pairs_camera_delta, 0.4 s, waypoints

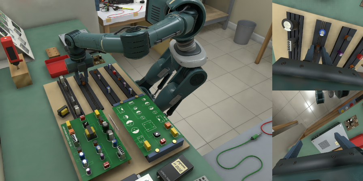R -220 -491 1225, 0 75 66, 15 65 -74, 110. L -246 -47 986, -1 75 66, 87 -32 38, 25. Base. Camera 656, 0 -75 -66

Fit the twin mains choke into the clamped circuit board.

L: position x=+0 y=+1 z=+1 rotation rx=+0.5 ry=+0.0 rz=+0.0 grip=-25
